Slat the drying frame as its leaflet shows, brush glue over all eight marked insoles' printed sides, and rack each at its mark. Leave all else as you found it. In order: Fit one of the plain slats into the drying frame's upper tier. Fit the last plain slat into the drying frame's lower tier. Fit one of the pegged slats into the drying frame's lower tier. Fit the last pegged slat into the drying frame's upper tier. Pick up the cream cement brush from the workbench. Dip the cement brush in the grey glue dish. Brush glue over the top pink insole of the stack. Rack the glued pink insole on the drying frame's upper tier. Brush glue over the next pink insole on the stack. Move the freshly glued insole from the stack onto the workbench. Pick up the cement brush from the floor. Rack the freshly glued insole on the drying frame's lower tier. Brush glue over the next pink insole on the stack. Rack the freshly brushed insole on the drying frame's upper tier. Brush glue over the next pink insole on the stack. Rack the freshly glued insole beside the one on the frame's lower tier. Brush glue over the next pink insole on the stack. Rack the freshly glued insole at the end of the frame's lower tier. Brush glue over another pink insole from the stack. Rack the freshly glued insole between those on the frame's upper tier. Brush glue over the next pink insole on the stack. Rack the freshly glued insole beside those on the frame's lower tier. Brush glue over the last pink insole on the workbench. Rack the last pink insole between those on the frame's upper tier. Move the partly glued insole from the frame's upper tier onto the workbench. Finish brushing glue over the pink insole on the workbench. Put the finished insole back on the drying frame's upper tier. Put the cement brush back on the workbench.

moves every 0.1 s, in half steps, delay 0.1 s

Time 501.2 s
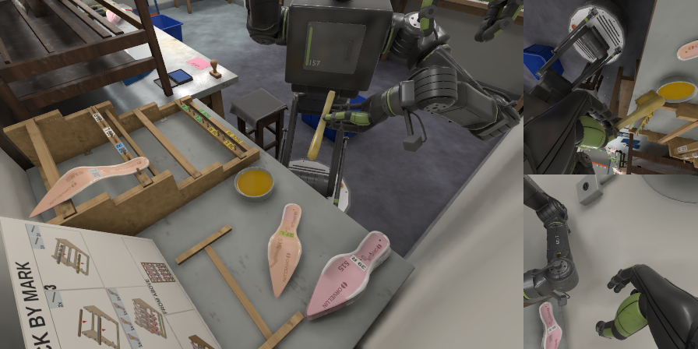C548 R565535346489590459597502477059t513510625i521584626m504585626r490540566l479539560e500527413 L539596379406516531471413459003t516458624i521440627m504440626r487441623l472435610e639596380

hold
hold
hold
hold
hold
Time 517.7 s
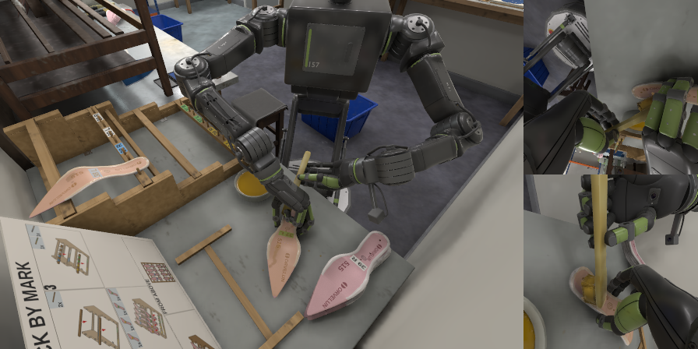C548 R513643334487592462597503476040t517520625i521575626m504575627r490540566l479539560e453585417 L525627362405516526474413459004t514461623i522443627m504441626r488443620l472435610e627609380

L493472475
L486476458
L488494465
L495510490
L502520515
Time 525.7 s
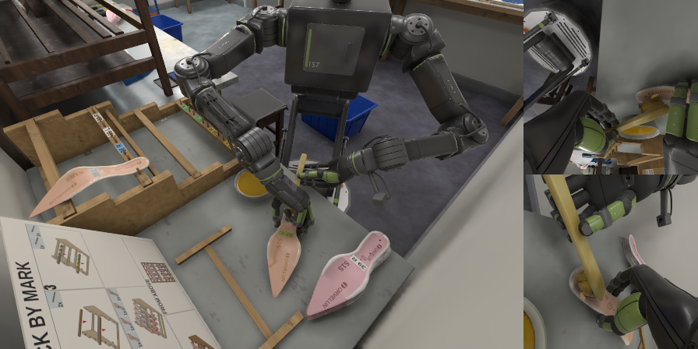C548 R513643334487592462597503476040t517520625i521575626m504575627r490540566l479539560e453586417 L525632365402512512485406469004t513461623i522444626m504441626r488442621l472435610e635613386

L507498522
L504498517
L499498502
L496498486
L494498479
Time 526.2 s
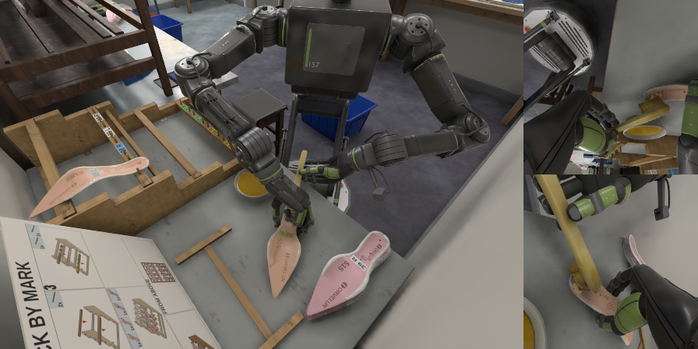C548 R513643334487592462597503476040t517520625i521575626m504575627r490540566l479539560e453586417 L525632366401512512485406469004t513461623i522444626m504441626r488442621l472435610e636613386

L496498486
L499498504
L504498517
L506498524
L505498518
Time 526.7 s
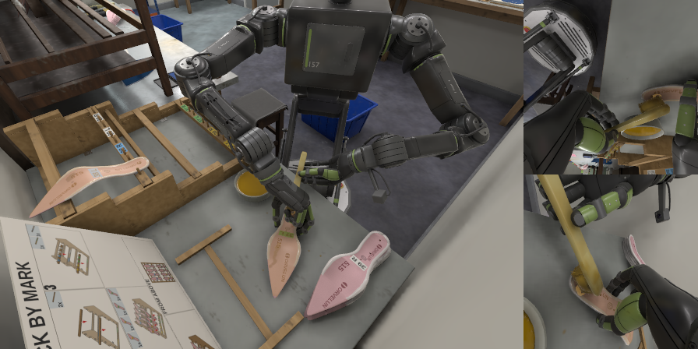C548 R513643334487592462597503476040t517520625i521575626m504575627r490540566l479539560e453586417 L525632367401512512485406469004t513461623i522444626m504441626r488442621l472435610e637613386

L500500500
L495500485
L493498481
L495498488
L500498506
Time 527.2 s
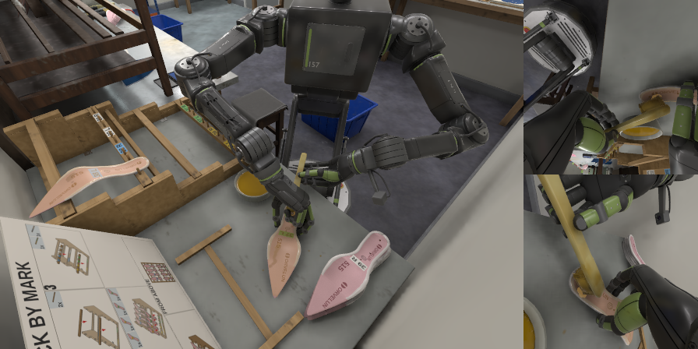C548 R513643334487592462597503476040t517520625i521575626m504575627r490540566l479539560e453586417 L525632364402512513485406469004t513461623i522444626m504441626r488441621l472435610e635613385

L507498519
L510498528
L509490526
L510472522
L511456518504500498500
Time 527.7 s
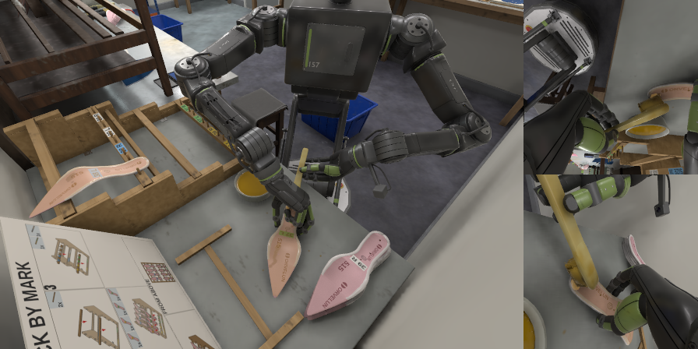C548 R513643334487592462597503476040t517520625i521575626m504575627r490540566l479539560e453586417 L527630370401512512485406469004t514461623i522443627m504441626r488443620l472435610e639613387

L512454516512502495500
L512456516518502495500
L511458518521500494500
L510464516518500495500
L505480510
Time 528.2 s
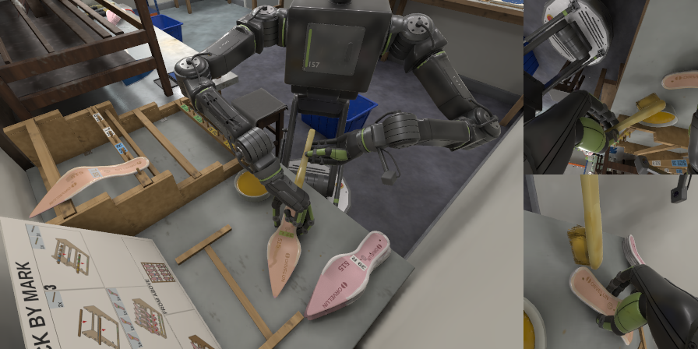C548 R513643334487592462597503476040t517520625i521575626m504575627r490540566l479539560e453586417 L530619374402515514480413455004t514461623i522443627m504441626r489444620l472435610e639608384

L502492504503502500500
L500498503
L499498502500500500500
hold
hold
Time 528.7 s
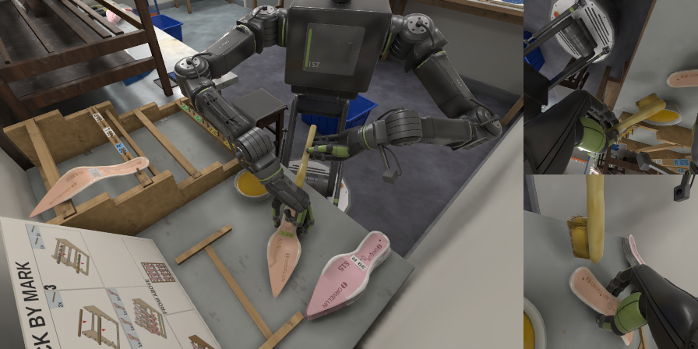C548 R513643334487592462597503476040t517520625i521575626m504575627r490540566l479539560e453586417 L530618374402515515480414454004t514461623i522443627m504441626r489444620l472435610e639608384

hold
hold
hold
hold
hold
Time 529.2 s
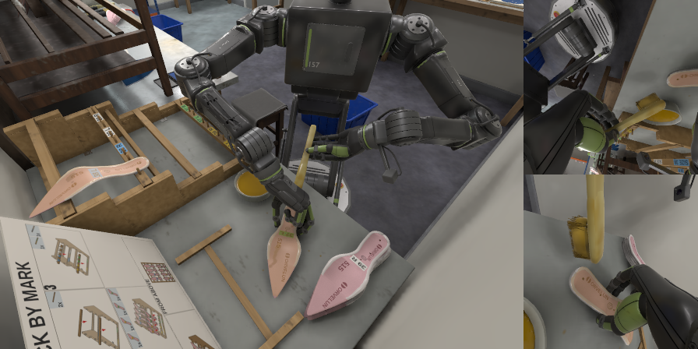C548 R513643334487592462597503476040t517520625i521575626m504575627r490540566l479539560e453586417 L530618374402515515480414454004t514461623i522443627m504441626r489444620l472435610e639608384

R497484500
R491464498
R480436496e492472503
R470420498498502499500e486460507
R462420522495508496500
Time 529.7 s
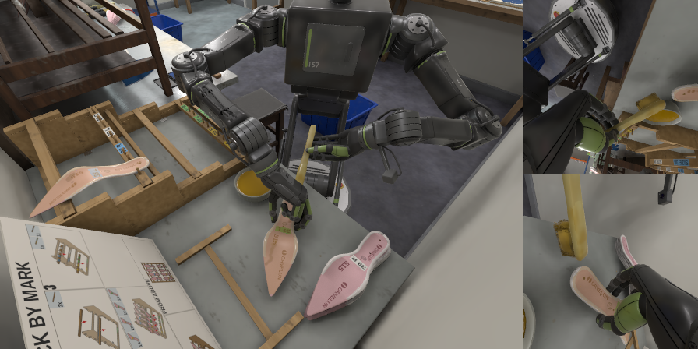C548 R509631333488591461597503475040t517520625i521575626m504575627r490540566l479539560e451580418 L530618374402515515480414454004t514461623i522443627m504441626r489444620l472435610e639608384

R455432554494514495500
R456446578490518494500 L500498503
R461458591490520494500
R464464596491520492500
R464468593491520492500 L497498503498500499500
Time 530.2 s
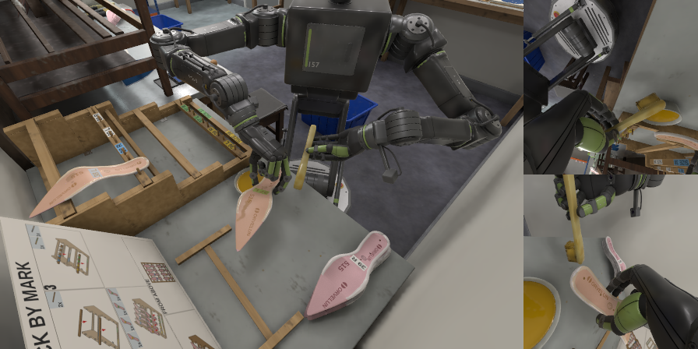C548 R498617353486589456591494459040t517520625i521575626m504575627r490540566l479539560e434574439 L530618374402515515480414454004t514461623i522443627m504441626r489444620l472435610e639608384

R458470594492520493500 L479496508494502498500
R455476594494520495500 L459494517488504495500
R448486590497518497500 L431492527482508490500
R442494588500516500500 L412490534475510486500
R436502582503514503500 L405494536473510485500
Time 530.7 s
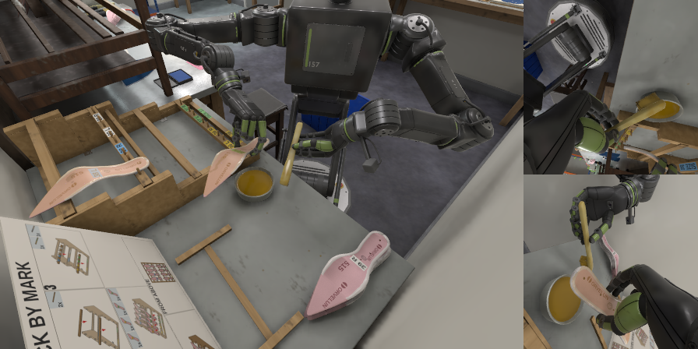C548 R484611377481587454582488444040t517520625i521575626m504575627r490540566l479539560e424574469 L516617380405524518471410468004t514461623i522443627m504441626r489444620l472435610e624604378

R436508579505512504500 L413504536476510487500
R434510578506512505500 L441526525484508491500
R436510577506512505500 L471548512491504495500
R439510576506510505500 L495554503496500499500
R437510578506512505500e533508608 L503546503e503514505
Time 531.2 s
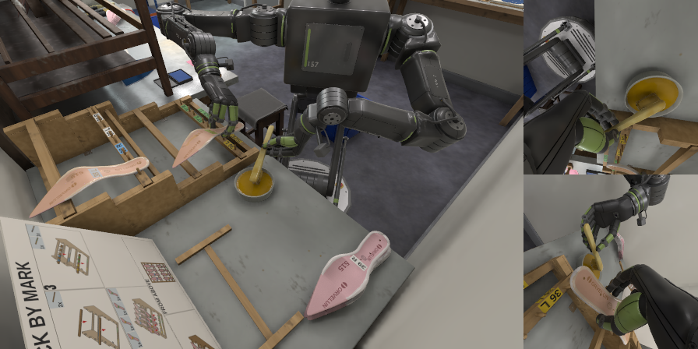C548 R465614399473587460576494435040t517520625i521575626m504575627r490540566l479539560e427574500 L502626385408534519462409482004t514461623i522443627m504441626r489444620l472435610e609604376

R433510580506512505500 L503526503e502518507
R433510577505512504500 L502502501
R433510577505512504500 L502474501
R433512577505510504500 L503452500
R433514574505506504500e557512574 L503448500
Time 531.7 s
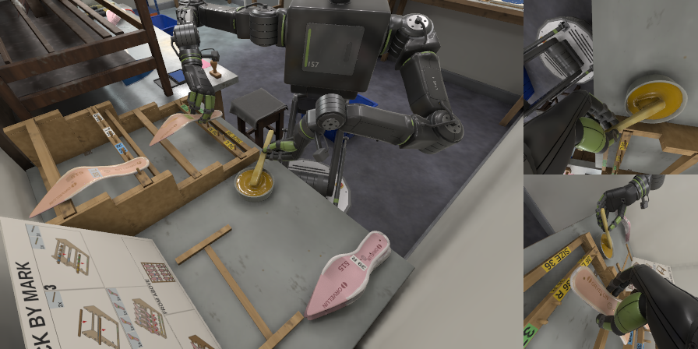C548 R446618421466588467569499427040t517520625i521575626m504575627r490540566l479539560e441576527 L502625385408534519463409482004t514461623i522443627m504441626r489444620l472435610e609603376

R435516571503504503500e554514557 L502454501
R449514556e541514538 L502472501
R463510539
R483504517 L501496498
R496500505
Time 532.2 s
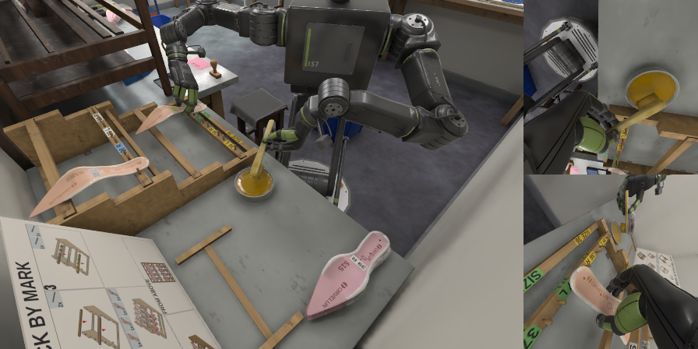C548 R434621434465588468568500426040t517520625i521575626m504575627r490540566l479539560e451580537 L502619385408534519463409482004t514461623i522443627m504441626r489444620l472435610e608600375

hold
hold
hold
hold
R503498497 L503500497
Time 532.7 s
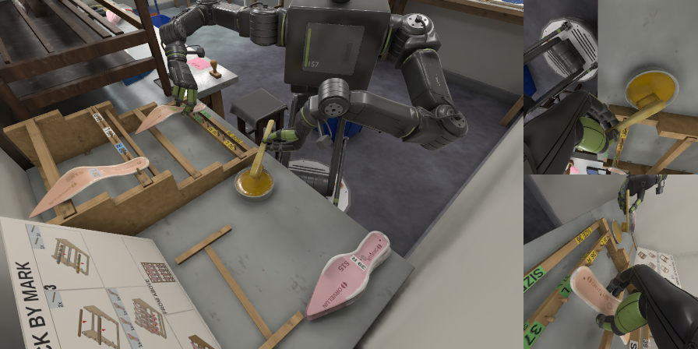C548 R434621434465588468568501426040t517520625i521575626m504575627r490540566l479539560e451580537 L502619385408534519463409482004t514461623i522443627m504441626r489444620l472435610e608600375

hold
hold
L503498500
hold
hold
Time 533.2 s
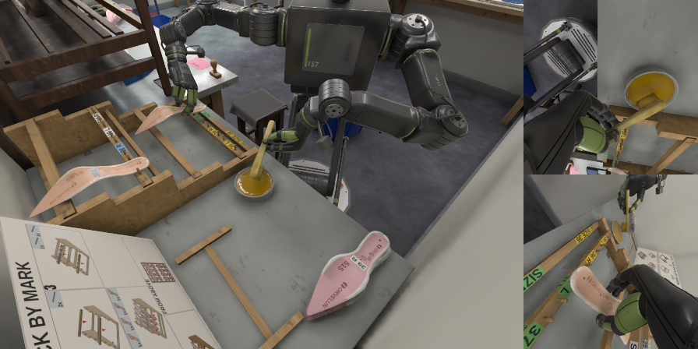C548 R434621434465588468568501426040t517520625i521575626m504575627r490540566l479539560e451579537 L502619385408534519463409482004t514461623i522443627m504441626r489444620l472435610e608600375

hold
hold
hold
hold
hold
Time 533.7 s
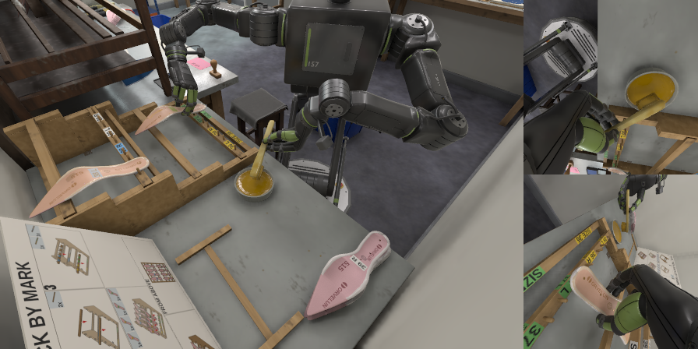C548 R434621434465588468568501426040t517520625i521575626m504575627r490540566l479539560e451579537 L502619385408534519463409482004t514461623i522443627m504441626r489444620l472435610e608600375

hold
hold
hold
hold
hold
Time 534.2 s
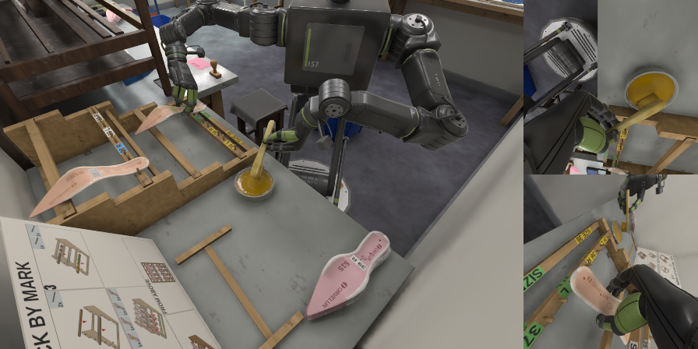C548 R434621434465588468568501426040t517520625i521575626m504575627r490540566l479539560e451579537 L502619385408534519463409482004t514461623i522443627m504441626r489444620l472435610e608600375

hold
R506512500500500506500
R509528502501500508500
R507534504500500506500
R504532501500500503500
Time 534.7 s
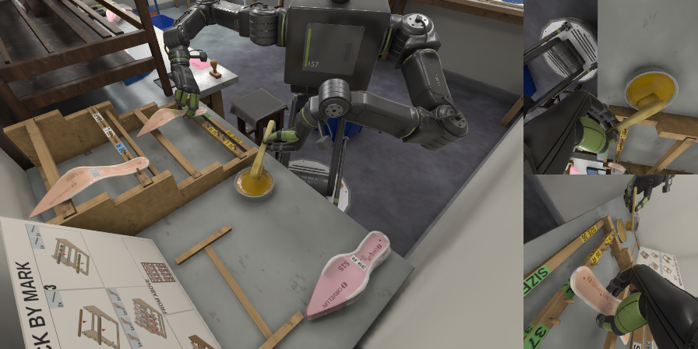C548 R435626434461587469568504426040t517520625i521575626m504575627r490540566l479539560e451579537 L502619385408534519463409482004t514461623i522443627m504441626r489444620l472435610e608600375

R501524498
R501516498
R503508500
hold
hold
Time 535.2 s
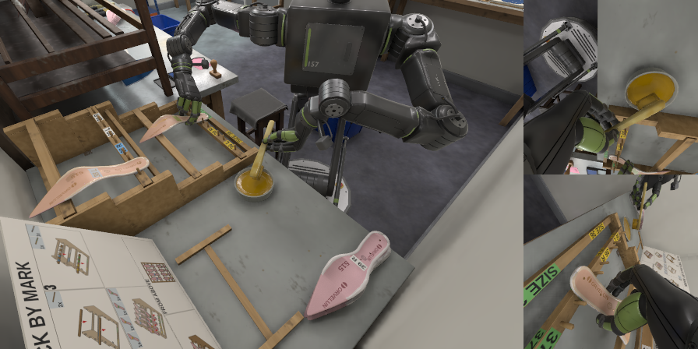C548 R435631434461587469568504426040t517520625i521575626m504575627r490540566l479539560e451579537 L502619385408534519463409482004t514461623i522443627m504441626r489444620l472435610e608600375

hold
Rt496487499i500511500m500510500
Rt495479498i500513500
Rt495477498i499514500m500510500
Rt498489498i500506499m500506499
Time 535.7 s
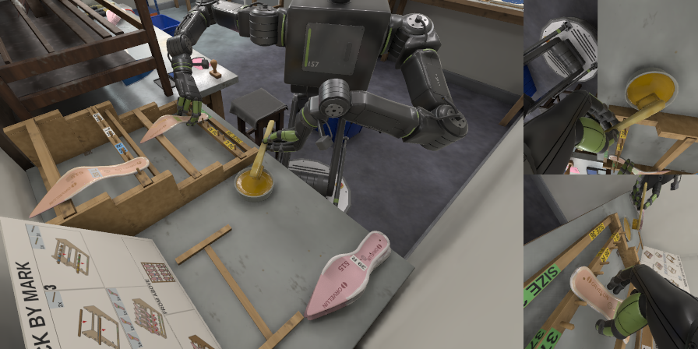C548 R435631434461587469568504426068t513503624i521587626m504584627r490540566l479539560e451579537 L502619385408534519463409482004t514461623i522443627m504441626r489444620l472435610e608600375

Rt500503500i500499499m500501499
Rt501510501i501496500m500499499
Rt501509501i500497500m500498499
Rt501506500i500498500
hold
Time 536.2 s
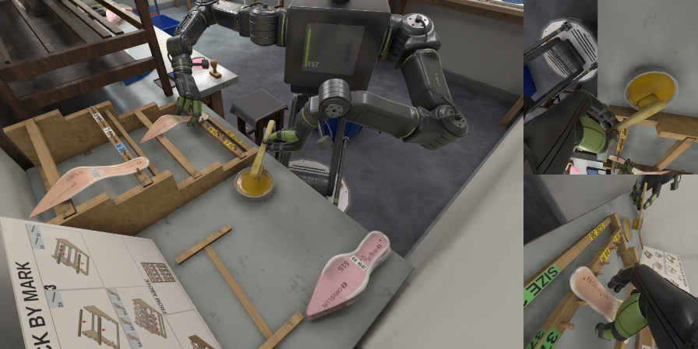C548 R435631434461587469568504426061t513509624i521585626m504585625r490540566l479539560e451579537 L502619385408534519463409482004t514461623i522443627m504441626r489444620l472435610e608600375

Rt500502500
hold
hold
hold
hold
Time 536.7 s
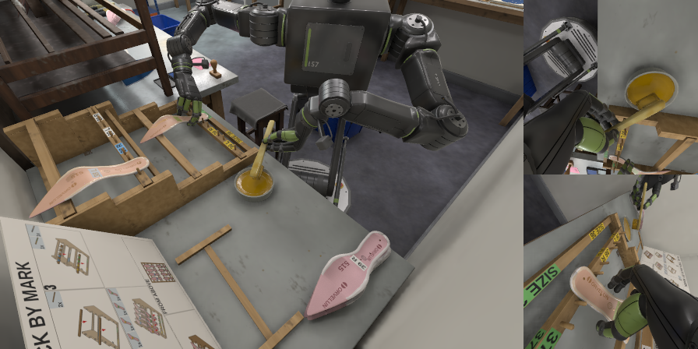C548 R435631434461587469568504426058t513511624i521584625m504584625r490540566l479539560e451579537 L502619385408534519463409482004t514461623i522443627m504441626r489444620l472435610e608600375

hold
hold
hold
hold
hold
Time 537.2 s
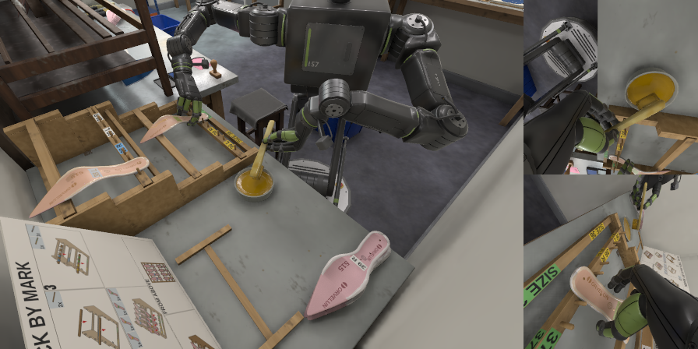C548 R435631434461587469568504426058t513511624i521584625m504584625r490540566l479539560e451579537 L502619385408534519463409482004t514461623i522443627m504441626r489444620l472435610e608600375

hold
hold
hold
hold
hold
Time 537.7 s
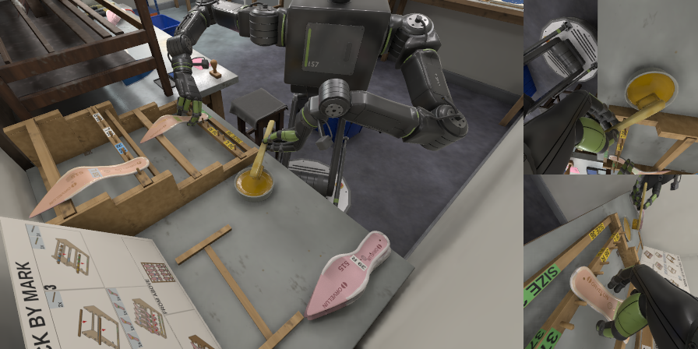C548 R435631434461587469568504426058t513511624i521584625m504584625r490540566l479539560e451579537 L502619385408534519463409482004t514461623i522443627m504441626r489444620l472435610e608600375

hold
hold
hold
hold
hold
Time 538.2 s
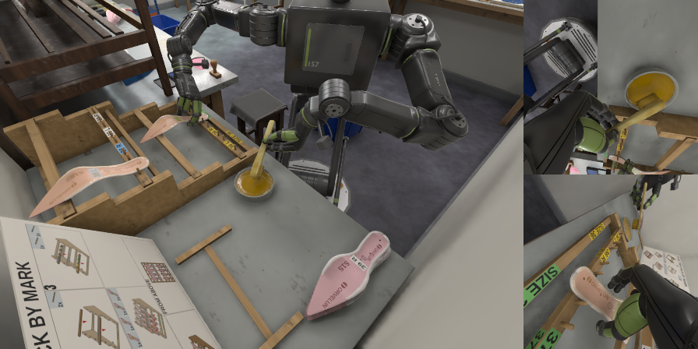C548 R435631434461587469568504426058t513511624i521584625m504584625r490540566l479539560e451579537 L502619385408534519463409482004t514461623i522443627m504441626r489444620l472435610e608600375

hold
hold
hold
hold
hold
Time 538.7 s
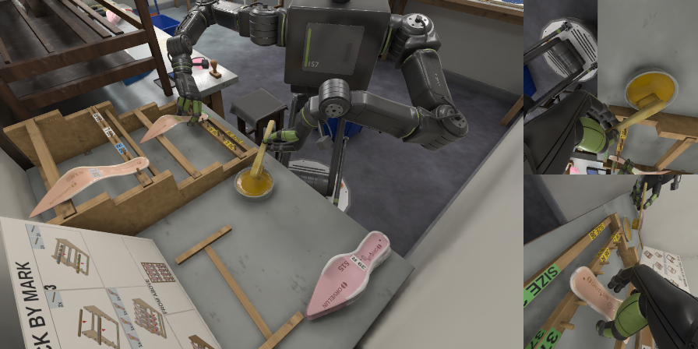C548 R435631434461587469568504426058t513511624i521584625m504584625r490540566l479539560e451579537 L502619385408534519463409482004t514461623i522443627m504441626r489444620l472435610e608600375

hold
hold
hold
hold
hold
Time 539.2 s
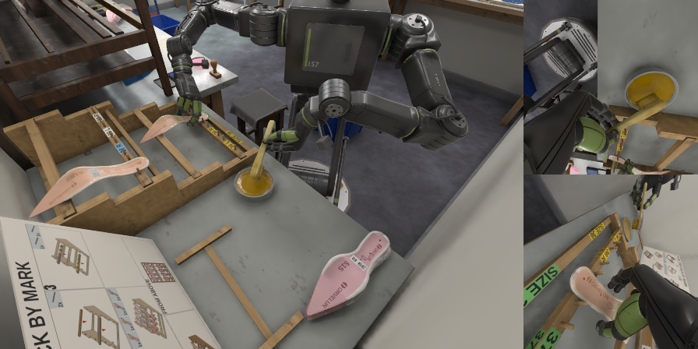C548 R435631434461587469568504426058t513511624i521584625m504584625r490540566l479539560e451579537 L502619385408534519463409482004t514461623i522443627m504441626r489444620l472435610e608600375

hold
hold
hold
hold
hold
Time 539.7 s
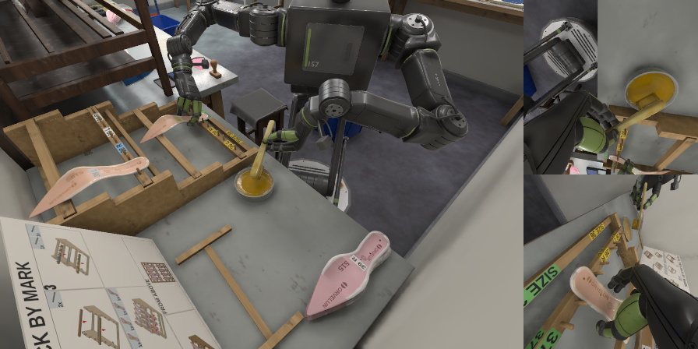C548 R435631434461587469568504426058t513511624i521584625m504584625r490540566l479539560e451579537 L502619385408534519463409482004t514461623i522443627m504441626r489444620l472435610e608600375

hold
hold
hold
hold
hold
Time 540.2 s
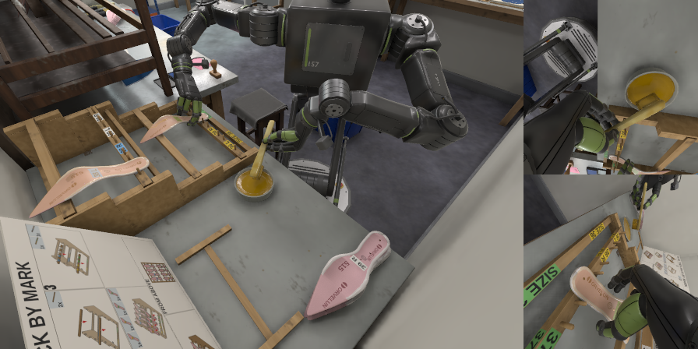C548 R435631434461587469568504426058t513511624i521584625m504584625r490540566l479539560e451579537 L502619385408534519463409482004t514461623i522443627m504441626r489444620l472435610e608600375

hold
hold
hold
hold
hold
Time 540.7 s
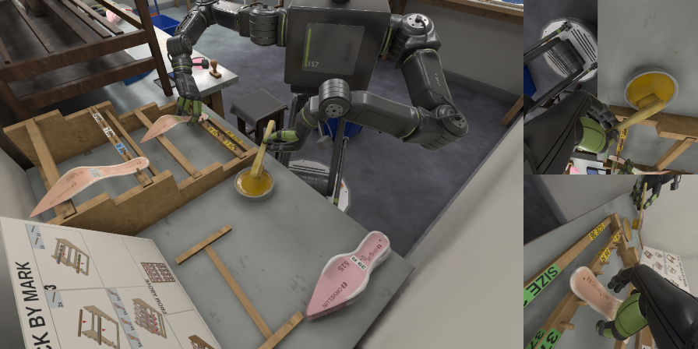C548 R435631434461587469568504426058t513511624i521584625m504584625r490540566l479539560e451579537 L502619385408534519463409482004t514461623i522443627m504441626r489444620l472435610e608600375

hold
R500472500t502504500i503493500m502492500 L507492482500492500500
R504446495i503490500m502490500 L513484461498484499500
R520438475498494499500t502504500i502496500m502495500e482506484 L520478438495474496500
R536446449495486496500t501504500i501496500m501496500e462506467 L525474423494468495500
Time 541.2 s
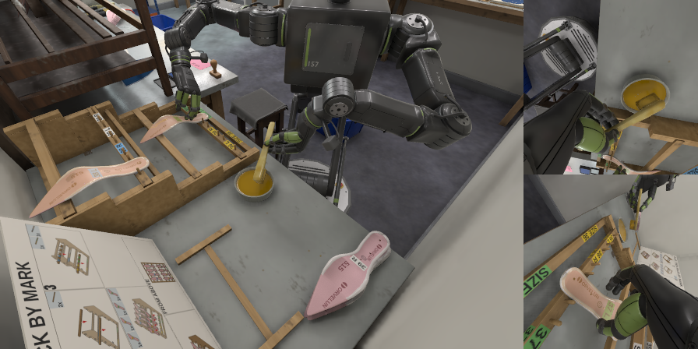C548 R436622432462587468569503427047t515514624i524576625m506576625r490540566l479539560e450579536 L504616377407535508464409479004t514461623i522443627m504441626r489444620l472435610e611598374

R548466427491482495500t500504500i500498500e450500451 L524472418494464495500
R554486417490480494500t500504500e443496432 L525472416494462495500
R556492411488480495500t500507499i499496499m500496499r500500499l500500499 L525474416493462496500
R557494414488480495500t499500500i500499500m500499500 L524480418495464496500
R557494414490478494500t499500500 L524482418495462496500
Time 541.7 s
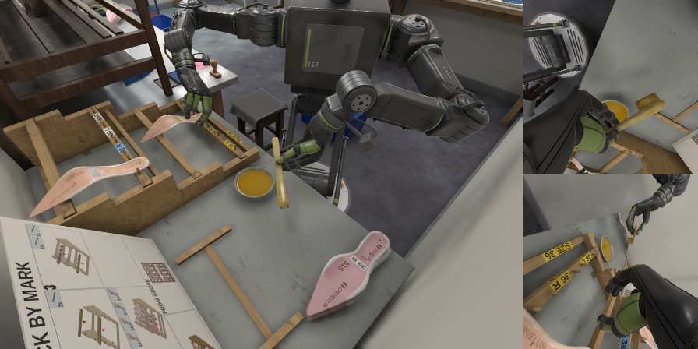C548 R451617409474585454581493441037t515521624i523573625m507573625r490540566l479539559e435577517 L511609352412539474468409472004t514461623i522443627m504441626r489444620l472435610e614590372

R557496414490478494500t500498500i500502500m500502500 L524488418494462495500
R558496412488480495500i500501500m500501500r500500501 L523494416493464496500
R561494415488480495500 L523496416493464496500
R570496423490480496500 L524500418494462495500
R579500437491482498500 L523502419494462495500
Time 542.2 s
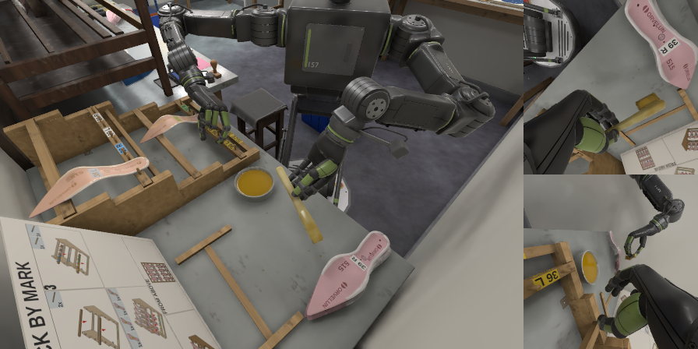C548 R468617385488581443590485459040t515519624i524574625m507574625r490540566l478539559e425575490 L518608328428540443475409467004t514461623i522443627m504441626r489444620l472435610e612586371

R592502455492484501500e492494418 L522504421494464495500
R599504475492486503500e496492425 L520504425494466495500
R607506490495488506500e501494426 L516502445494474498500
R609508500496490507500e504500419 L512502465496484499500
R608508504498492506500e511504414 L506500484498492499500
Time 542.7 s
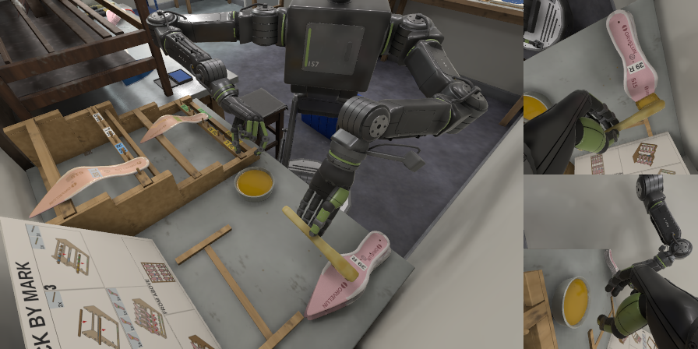C548 R494619378493578438595486472040t515519624i524574625m507574625r490540566l478539559e425574468 L523610309448539424481408465004t514461623i522443627m504441626r489444620l472435610e606583371

R609510503498492506500 L503496497
R609512503498492509500
R609508500498492509500
R609508497496494507500
R606510491495494506500
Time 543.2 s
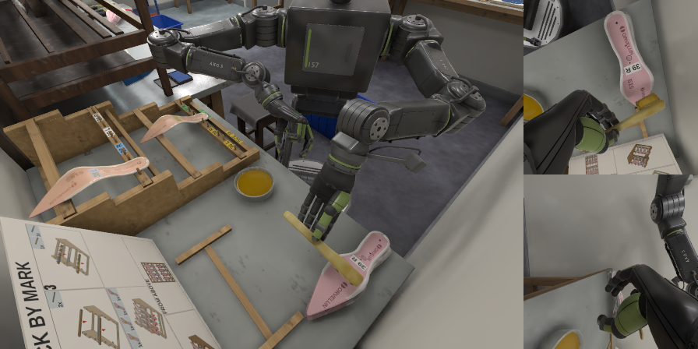C548 R524622377492576435597492479040t515519624i524574625m507574625r490540566l478539559e434580439 L523610309449540424481408465004t514461623i522443627m504441626r489444620l472435610e605583371

R600510476489496506500
R596508459483500507500e581532404
R587508443479504506500
R575508430476506506500
R568508422475506505500
